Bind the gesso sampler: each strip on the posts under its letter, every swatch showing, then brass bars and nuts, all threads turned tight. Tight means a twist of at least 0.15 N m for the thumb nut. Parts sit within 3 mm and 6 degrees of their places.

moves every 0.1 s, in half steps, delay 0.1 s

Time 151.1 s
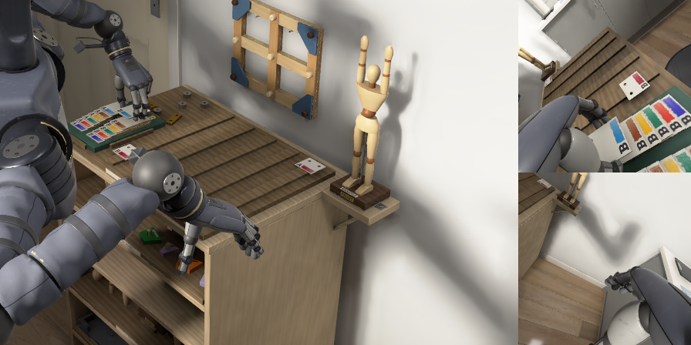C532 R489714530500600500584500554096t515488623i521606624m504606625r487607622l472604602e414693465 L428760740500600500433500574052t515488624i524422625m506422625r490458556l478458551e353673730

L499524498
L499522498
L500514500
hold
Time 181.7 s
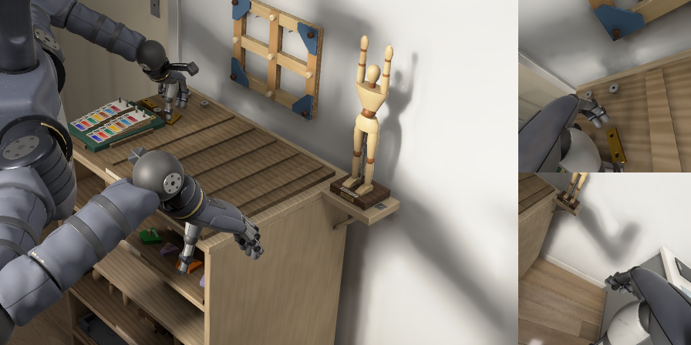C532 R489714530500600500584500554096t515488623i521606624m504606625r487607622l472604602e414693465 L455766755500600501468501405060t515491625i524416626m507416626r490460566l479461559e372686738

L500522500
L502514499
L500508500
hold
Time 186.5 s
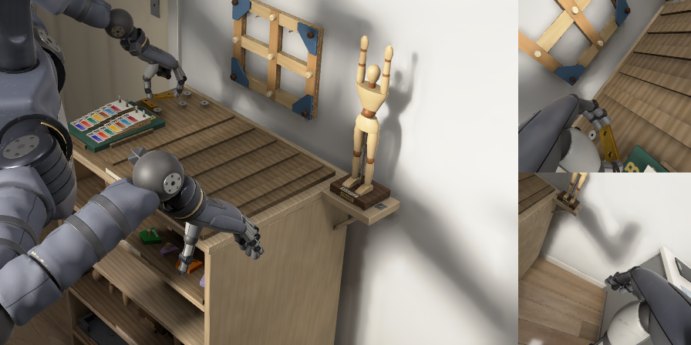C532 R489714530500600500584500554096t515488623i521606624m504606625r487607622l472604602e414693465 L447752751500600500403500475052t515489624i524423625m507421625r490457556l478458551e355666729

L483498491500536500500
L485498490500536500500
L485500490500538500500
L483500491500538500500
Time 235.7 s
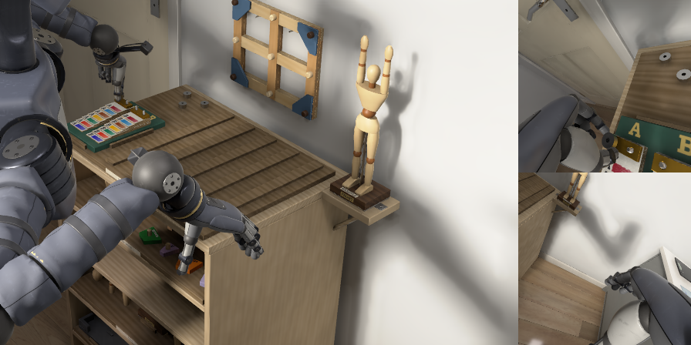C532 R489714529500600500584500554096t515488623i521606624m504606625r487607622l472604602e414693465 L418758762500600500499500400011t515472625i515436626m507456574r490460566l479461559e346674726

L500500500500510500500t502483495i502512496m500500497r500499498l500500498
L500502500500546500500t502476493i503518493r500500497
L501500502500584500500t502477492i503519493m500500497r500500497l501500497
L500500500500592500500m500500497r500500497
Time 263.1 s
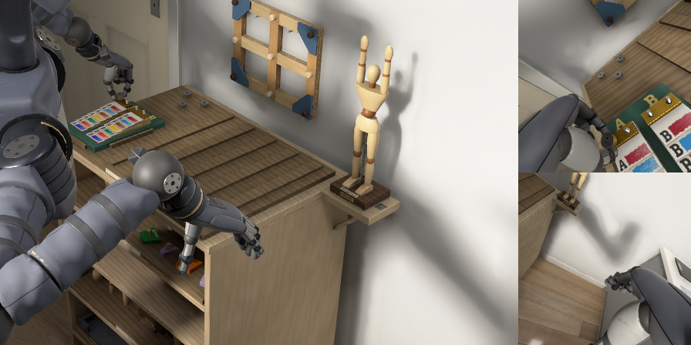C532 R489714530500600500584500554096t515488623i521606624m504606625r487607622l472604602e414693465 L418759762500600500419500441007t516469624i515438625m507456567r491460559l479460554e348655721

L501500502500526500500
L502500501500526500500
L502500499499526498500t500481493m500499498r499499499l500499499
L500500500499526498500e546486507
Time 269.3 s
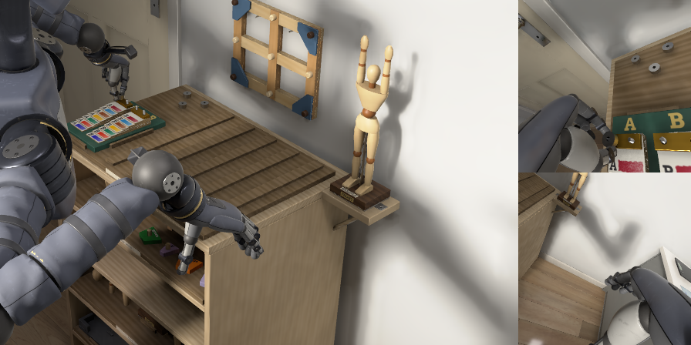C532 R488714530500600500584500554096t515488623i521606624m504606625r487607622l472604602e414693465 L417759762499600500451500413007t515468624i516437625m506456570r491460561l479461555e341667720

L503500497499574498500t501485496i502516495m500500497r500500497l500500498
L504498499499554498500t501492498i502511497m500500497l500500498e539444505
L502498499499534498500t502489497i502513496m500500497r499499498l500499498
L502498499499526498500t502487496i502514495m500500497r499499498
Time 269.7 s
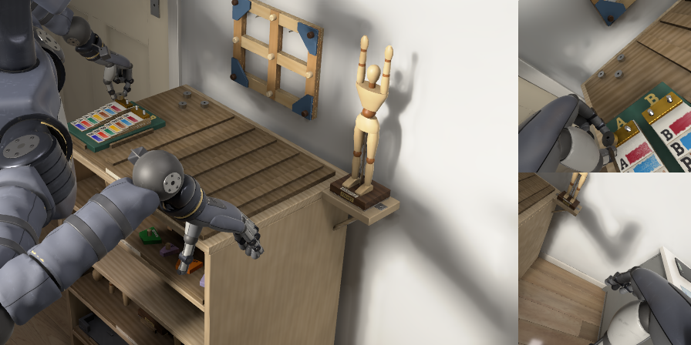C532 R489714530500600500584500554096t515488623i521606624m504606625r487607622l472604602e414693465 L418759762500600500420500440007t515469624i515437625m507456566r490460558l479461553e348655721

L502500499500526500500t502488496i502512496m500500497l500499499
L503500497500526500500t501490497i502510497m500499498r500499499l500499499
L503498497500526500500t500491498i501509498e565470510
L501498498500526500500r500499499l500499499
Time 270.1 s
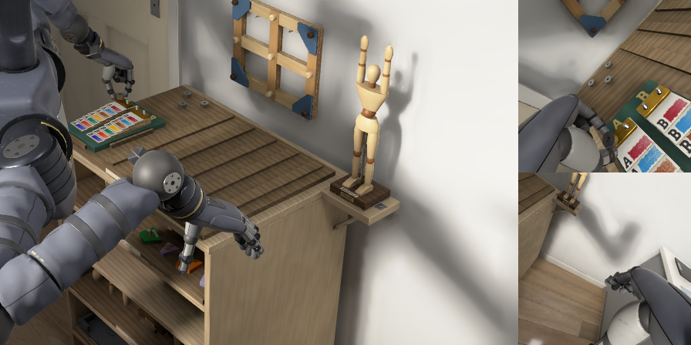C532 R489714530500600500584500554096t515488623i521606624m504606625r487607622l472604602e414693465 L418759762500600500410500457008t515469624i515437625m507455563r490459557l478459552e365644723

L501500498499528498500t502488497i502511497r500499499
L502500499499552498500t502490497i502509497r500499499
L503500497500586500500r500498499
L503500495501604502500
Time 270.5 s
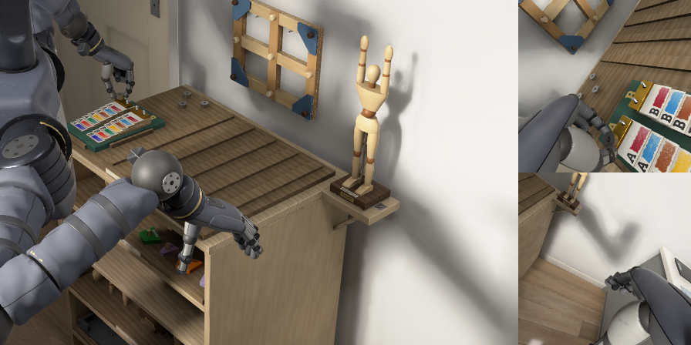C532 R489714530500600500584500554096t515488623i521606624m504606625r487607622l472604602e414693465 L418759762500600501400500497009t515470624i516438625m507455563r490457556l478458551e377644727

L501500496498610501500t501488497i501510497
L499498496498610501500t502486496i501511497
L498498494498610501500t502484495i502513496
L498500494498610501500t503483495i503516495e534548523
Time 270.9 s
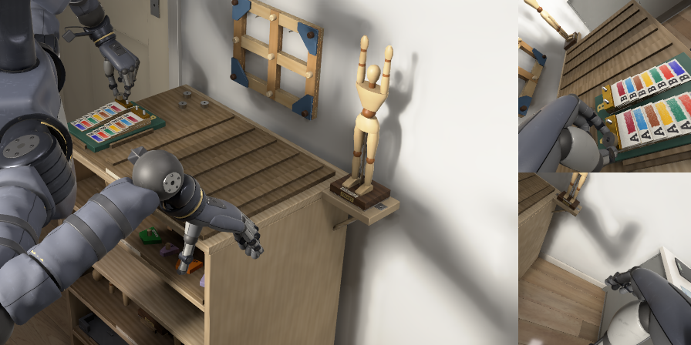C532 R489714530500600500584500554096t515488623i521606624m504606625r487607622l472604602e414693465 L419759762500600501431500572008t514469624i515438625m507455563r490456555l478458551e385654733

L498500494498608501500t503481494i503518494
L497498497498576501500t503480493i503519493
L495498497500532500500
hold
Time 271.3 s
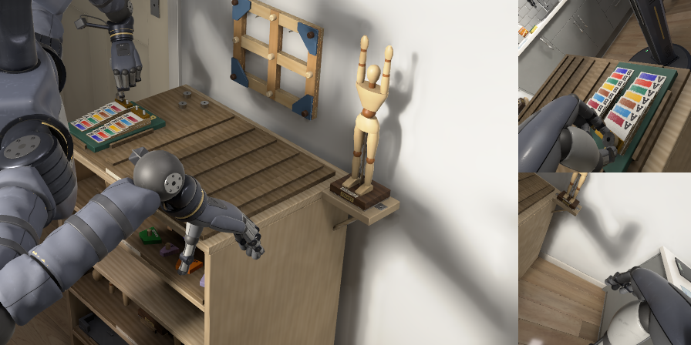C532 R489714530500600500584500554096t515488623i521606624m504606625r487607622l472604602e414693465 L419759762500600500479500598007t514469624i515438625m507455563r490456555l478458551e390660735

hold
Lt504482494i503517494
L499498498501490502500t502492498i501508498
L498498499501452502500t500501500i500499500
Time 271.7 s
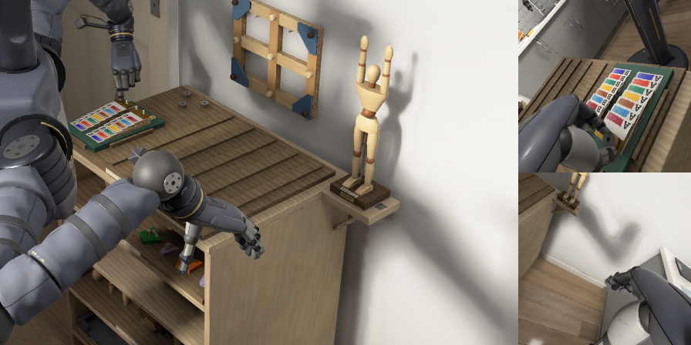C532 R489714530500600500584500554096t515488623i521606624m504606625r487607622l472604602e414693465 L419759762500600500477500597008t514469624i515438625m507455563r490456555l478458551e389660735

L498498499500410500500t500502500i500498500
L498498499499390498500t501502500i500497500e469456480
L500500500499386498500t502502500i500497500
L501498502500386500500t501502500
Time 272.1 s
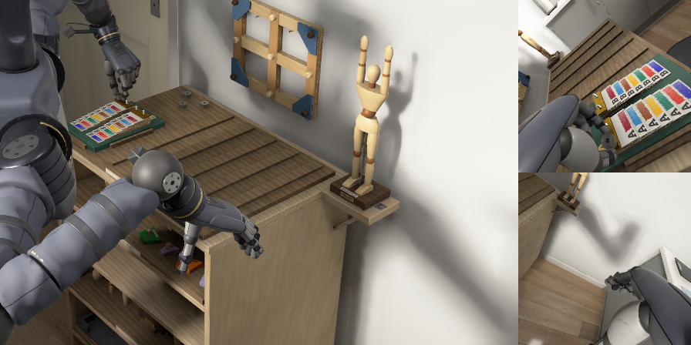C532 R489714530500600500584500554096t515488623i521606624m504606625r487607622l472604602e414693465 L418759762500600500418500557013t514472624i515435625m507455563r490456555l478458551e383652731

L501498502500386500500
L498498501502386499500
L496498501502392499500
L494500500500424500500
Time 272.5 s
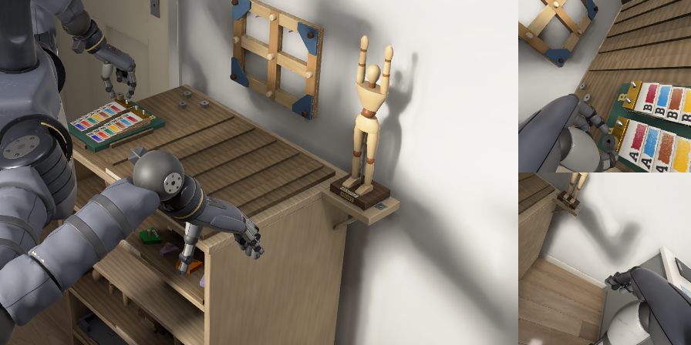C532 R489714530500600500584500554096t515488623i521606624m504606625r487607622l472604602e414693465 L419759762501600501402501478015t514474624i515434625m507455563r490456555l478458551e372644725

L495500497498458501500
L500500500501472502500m500501503r500502502l500501502e464506492
L501500502501474502500i500499500m500500506r500501504l500501503
L498500499500476500500t501500500m500500506r500502507l501503504
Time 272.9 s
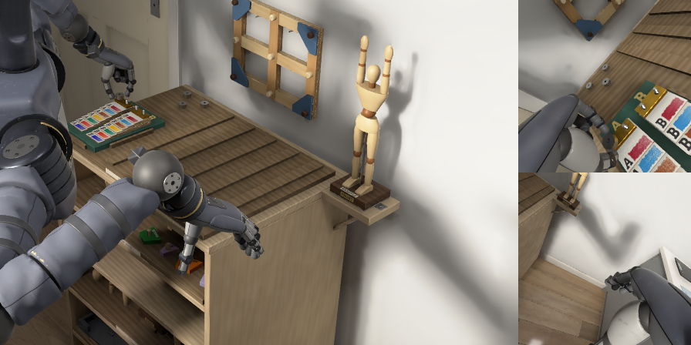C532 R489714530500600500584500554096t515488623i521606624m504606625r487607622l472604602e414693465 L418759762500600500413500451015t514474624i515433625m507455567r490458559l478460553e362646723

L498500499500476500500l501501505
L499500498500476500500m500500502r500500504e416564485
L502500499500478500500m500500502r500500502l500500503
L502500499500472500500r500500502
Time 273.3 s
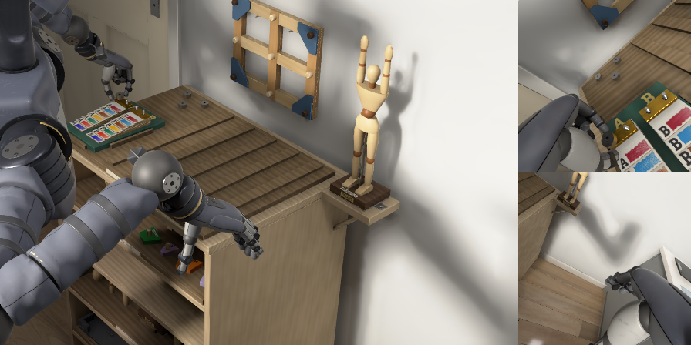C532 R488714530500600500584500554096t515488623i521606624m504606625r487607622l472604602e414693465 L417759762500600500422500438015t515474624i515432625m507455570r490459564l479461558e345658720

L502500499500452500500m499500502l500500502e460558493
L500500500500430500500m499500502r500501501
L501498502500416500500r500501501
L501498502501402502500m500500502e531540535
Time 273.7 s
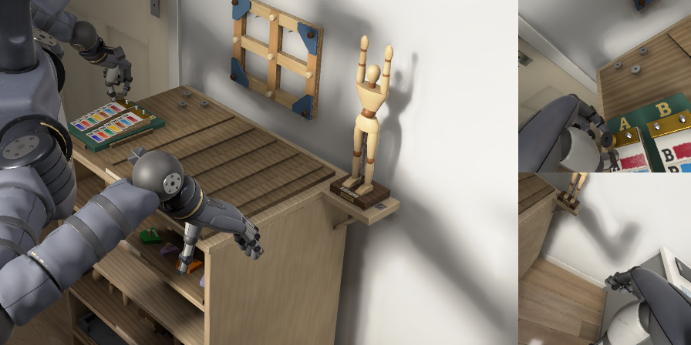C532 R488714530500600500584500554096t515488623i521606624m504606625r487607622l472604602e414693465 L418759762501600499468500405015t515474624i515432625m506456573r490460565l478461559e340671720

L500500500501410502500
L499500498502450501500m500501501
L499500498501484502500
hold
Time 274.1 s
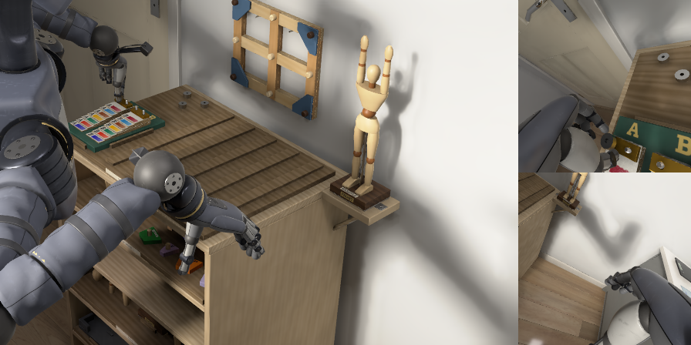C532 R489714530500600500584500554096t515488623i521606624m504606625r487607622l472604602e414693465 L418759762500600500501500400015t515474624i515432625m506457574r490460566l478461560e346674726

L498500501
Lt500495500i500505500
hold
L500500500500502500500t500495500i500505500
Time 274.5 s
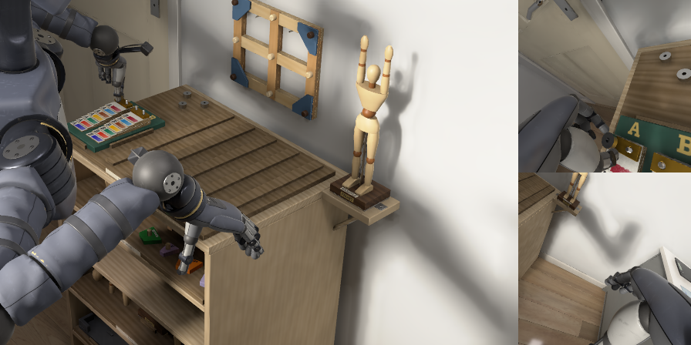C532 R489714530500600500584500554096t515488623i521606624m504606625r487607622l472604602e414693465 L418759762500600500500500400010t515471624i516436626m506457574r490460566l478461560e346674726

Lt500501500i500505500
Lt500497499i500504499
L500502500500502500500t501489497i501510497m500500498r500500498l501500498
L500502500500518500500t502481494i503517494m500500497r500500497
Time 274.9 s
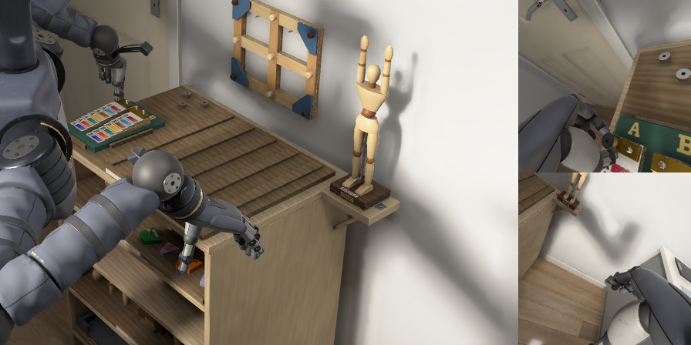C532 R489714530500600500584500554096t515488623i521606624m504606625r487607622l472604602e414693465 L418759762500600500499500400008t515470624i515438625m506457573r490460565l479461559e346674726

L500500500500560500500t502480493i503518493m500500497l501500497
L500500500500590500500t502480493i503519493m500500497r500500497
L500500500499590498500m500500497r500500497l500500498
L500500500498582499500m500500497r500500497l500500498
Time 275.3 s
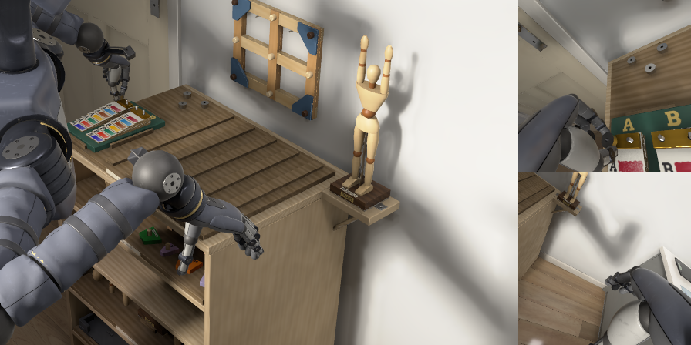C532 R488714530500600500584500554096t515488623i521606624m504606625r487607622l472604602e414693465 L418759762500600500447500415007t516469624i515438625m506456569r490460561l479461556e341666720

L500500500500568500500m500500497r500500497l500499498e529440500
L500500500500546500500e535452506
L500500500499532498500t501481494m500500497r500499498l500499498
L501498502499526498500
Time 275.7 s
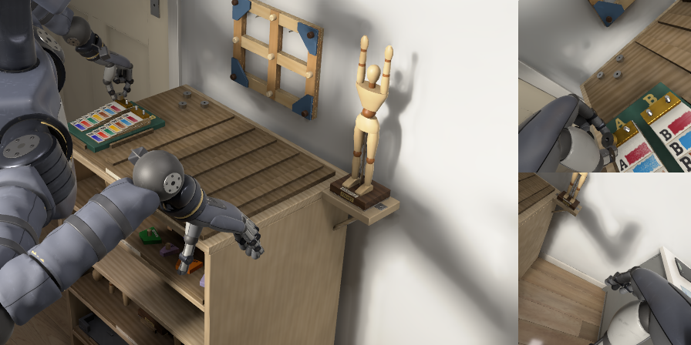C532 R489714530500600500584500554096t515488623i521606624m504606625r487607622l472604602e414693465 L418759762500600500417500444007t516469624i515438625m506456566r491459558l479459553e349655721

L501498502500524500500m500500497r499499498l500499498
L502500499502524499500
L502500499500526500500e561474509
L500500500500526500500t500480493m500499499r500498499l500499499
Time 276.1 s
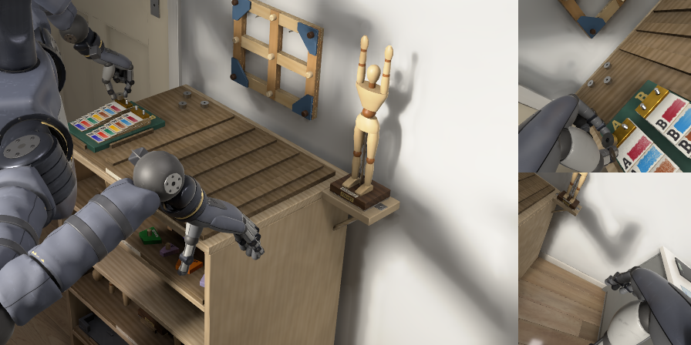C532 R489714530500600500584500554096t515488623i521606624m504606625r487607622l472604602e414693465 L418759762500600500409500458007t516469624i515439625m506456563r490459557l478459552e365645723

L500500500500528500500
L502498501500554500500
L502500501500588500500
L502500499498606501500
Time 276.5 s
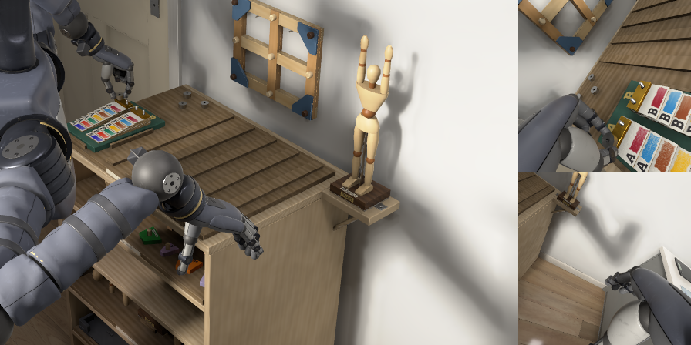C532 R489714529500600500584500554096t515488623i521606624m504606625r487607622l472604602e414693465 L418759762500600501400500509008t516469624i515439625m506455563r490457556l478458551e377645727

L501500498498610501500
L501500498500610500500
L501500498500610500500
L499500498500610500500e536546523
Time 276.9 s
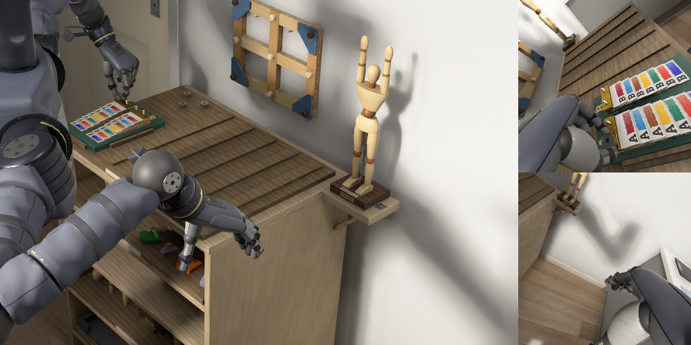C532 R489714530500600500584500554096t515488623i521606624m504606625r487607622l472604602e414693465 L418759761500600501440500580007t515469624i515439625m506455563r490457556l478458551e385654733

L499500498500608500500
L500500500498572501500
L500500500498528501500
hold
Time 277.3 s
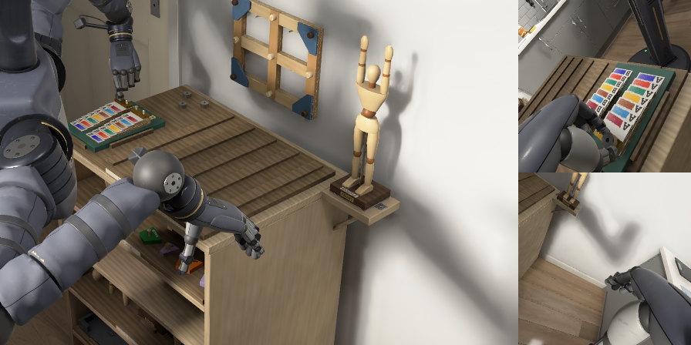C532 R489714530500600500584500554096t515488623i521606624m504606625r487607622l472604602e414693465 L418759761500600500479500598007t515469624i515439625m506455563r490457556l478458551e390660735

hold
Lt500483495i503516494
L502500499500492500500t500493498i501507498
L502500499500452500500t500501500i500499500
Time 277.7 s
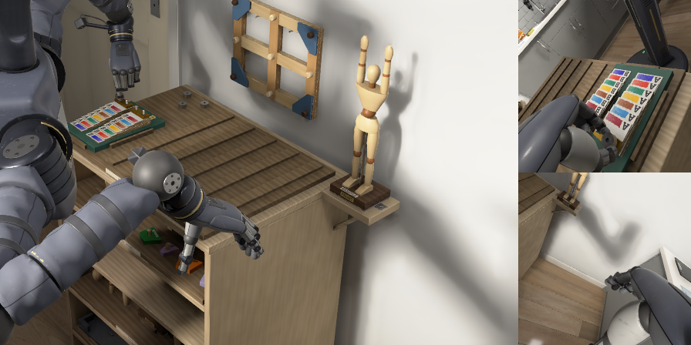C532 R489714530500600500584500554096t515488623i521606624m504606625r487607622l472604602e414693465 L418759761500600500477500597008t515470624i516439625m506455563r490457556l478458551e390660735

L502500499502412499500t500502500i499498500
L501498502502394499500t501502500i500497500
L498498501500390500500t501503500i500497500e472450475
L498500501499388498500
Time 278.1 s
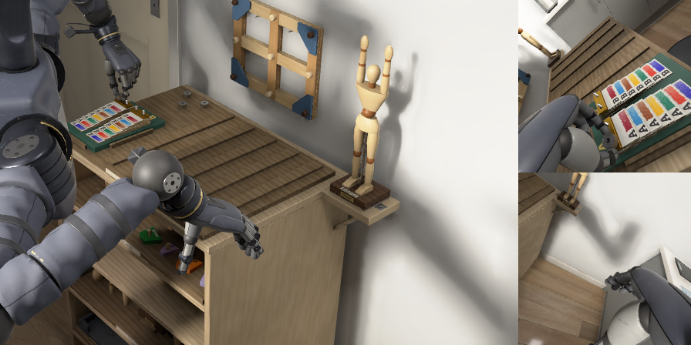C532 R489714530500600500584500554096t515488623i521606624m504606625r487607622l472604602e414693465 L418759762500600500412500547014t515474624i515435625m506455563r490457556l478458551e383651731

L499500502500388500500i500498500m500500501
L501498502502390499500m500501505r500501502l500500503
L499498502502396499500i500499500m500502507r500502506l500501504
L496500499500426500500t500499500m500501506r500501504l501503506
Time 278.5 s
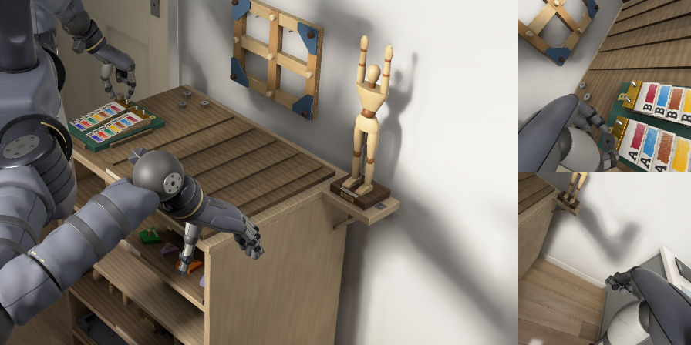C532 R489714530500600500584500554096t515488623i521606624m504606625r487607622l472604602e414693465 L418759762500600500403500477015t515475624i515433625m506457567r490458559l478458553e372644725

L498500499500460500500m500499504l501502503
L501500502502476499500m500499504r500500502l500500502e467508493
L501500504502478499500m500500502l500500502
L500500500501476502500m500500502r500500502
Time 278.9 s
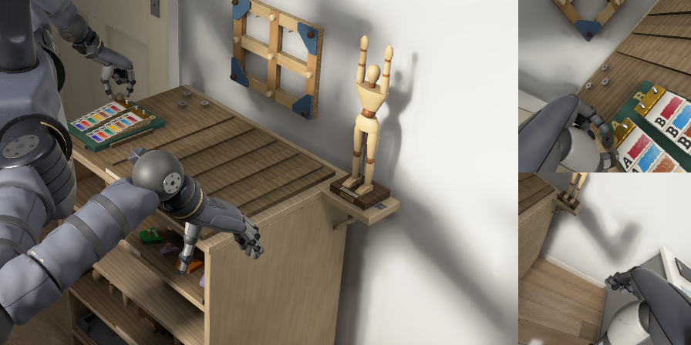C532 R489714530500600500584500554096t515488623i521606624m504606625r487607622l472604602e414693465 L418759762500600500413500451014t515474624i515433626m506457572r490459562l478460558e362646723

L499500498500476500500m500500502r500500502
L499500498500478500500r500500502l501500501e421562486
L502500499500478500500r500500502
L502498501500476500500l500501501
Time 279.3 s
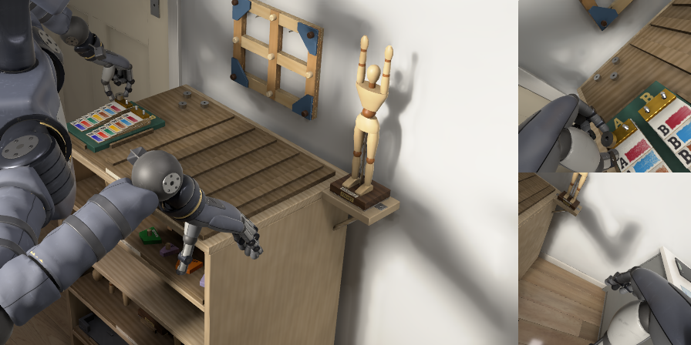C532 R488714530500600500584500554096t515488623i521606624m504606625r487607622l472604602e414693465 L417759762500600500421500439014t515474624i515433626m506457574r490459564l479460559e345658720

L502500501500460500500r500501501e460552493
L500500500501436502500r500501501
L501498502500428500500
L499496502502452499500
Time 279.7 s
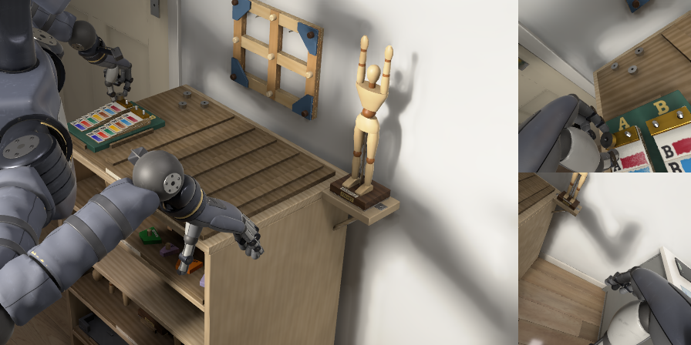C532 R488714530500600500584500554096t515488623i521606624m504606625r487607622l472604602e414693465 L418759762501600500456500410014t515474624i515433626m506457574r490460566l478461560e339670720

hold
L500500500
L500500500500500500500
hold
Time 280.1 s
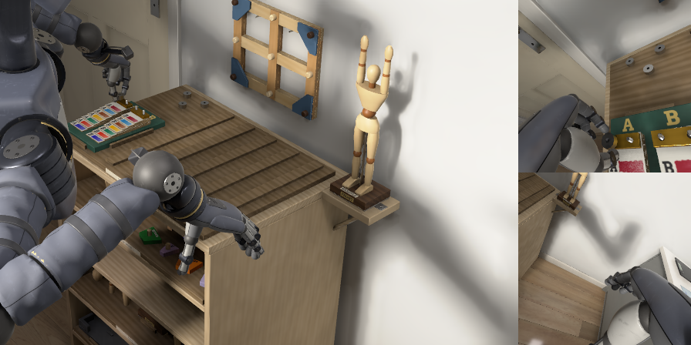C532 R489714530500600500584500554096t515488623i521606624m504606625r487607622l472604602e414693465 L418759762500600500459501409014t515474624i515433626m506457574r490460566l478461560e339671720

Lt500496500i500504500
Lt500495500i500505500
Lt500495500i500505500
Lt500501500i500506500
L500500500498502501500t500496499i500505499
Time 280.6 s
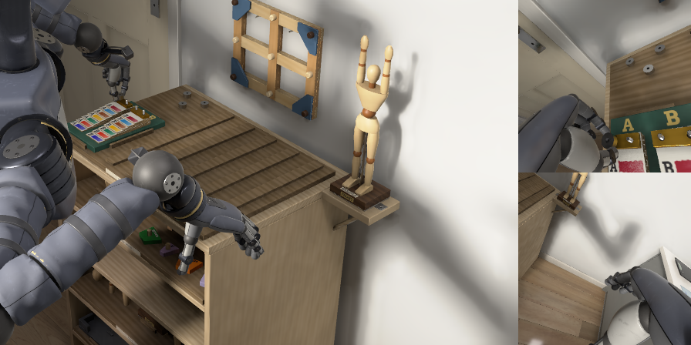C532 R489714530500600500584500554096t515488623i521606624m504606625r487607622l472604602e414693465 L418759762500600500459501409009t515471625i515437626m506456574r490460566l478461560e339671720

Lt501488497i502512496m500500498r500500498l501499498
L500502500500506500500t502480494i503518493m500500497r500500497
L499502498500532500500t502480493i503518493m500500497r500500497l501499497
L499502498500562500500t502478493i503519493m500500497r500500497
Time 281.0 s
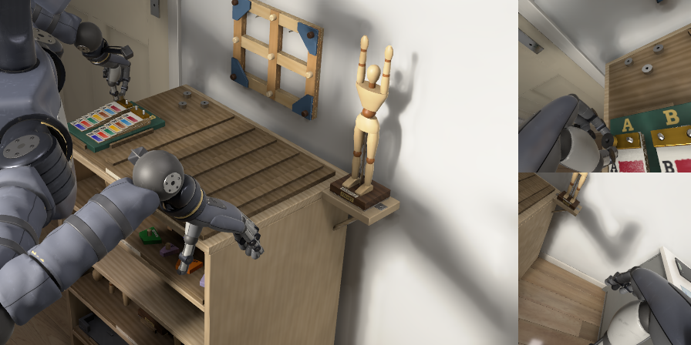C532 R489714530500600500584500554096t515488623i521606624m504606625r487607622l472604602e414693465 L418759762500600500454500411007t515470624i515439625m507456572r490460564l479460558e339669720

L499500498500570500500t501480493m500500497r500500497l500500498
L500500500500550500500m500500497r500500497l500500498
L500500500500528500500t501481494i504521492m500500497r500500497l500500498e526466505
L500500500500518500500
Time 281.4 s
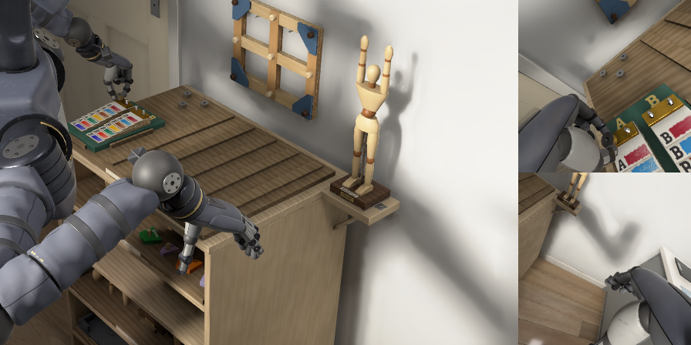C532 R489714530500600500584500554096t515488623i521606624m504606625r487607622l472604602e414693465 L418759762500600500421500439007t516469624i515438626m507456568r490460560l479460555e345658720

L501500502500516500500m500500497r500499497l500499498
L499498502502516499500
L501500502500518500500t501480493m500500497l500499498e583440513
L501500502500518500500e592446515
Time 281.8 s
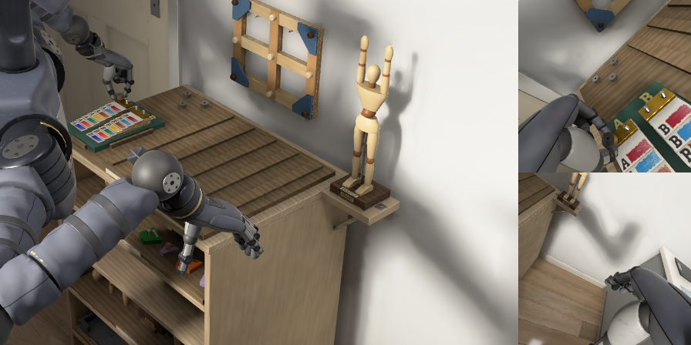C532 R489714530500600500584500554096t515488623i521606624m504606625r487607622l472604602e414693465 L418759762500600501414500449007t517469624i517439626m507456565r490459557l478459552e357649722

L502500499498518501500m500499498r499499499l500499499
L502500499499518498500
L500500500499518498500
L500500500500516500500r500498499e520498505
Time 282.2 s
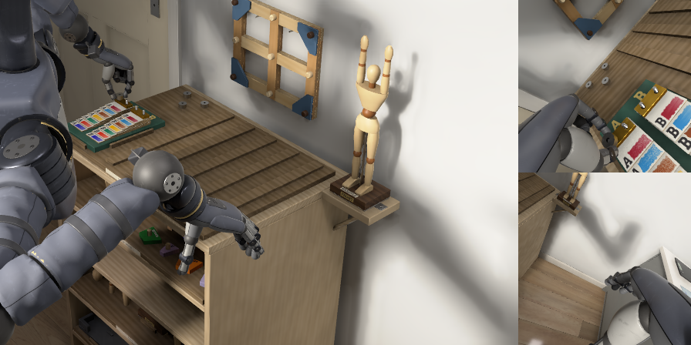C532 R489714530500600500584500554096t515488623i521606624m504606625r487607622l472604602e414693465 L418759762500600500408500461007t516469624i517439625m507455563r490458556l478458551e369643724

L500500500500516500500
L502500499500538500500
L504500501500576500500
L502500499500602500500
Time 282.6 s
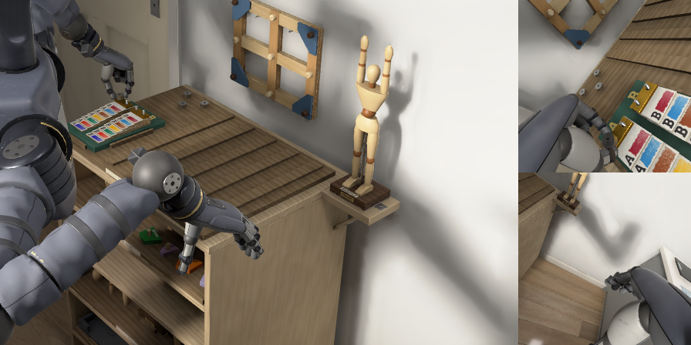C532 R488714529500600500584500554096t515488623i521606624m504606625r487607622l472604602e414693465 L418759762500600501400500493008t516470624i517439625m507455563r490457555l478458551e378644726

L501500498498610501500
L501500498498610501500
L499500498500610500500
L499500498500610500500e536546523
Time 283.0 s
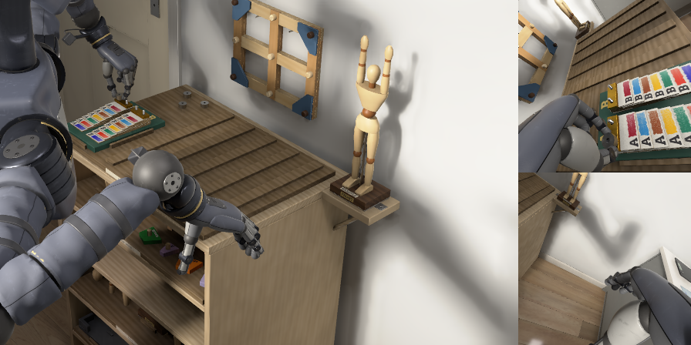C532 R489714530500600500584500554096t515488623i521606624m504606625r487607622l472604602e414693465 L418759762500600500421500561008t516469624i517439625m507455563r490457555l478458551e386653732

L499500498500610500500
L499500498500584500500
L500500500498540501500
hold
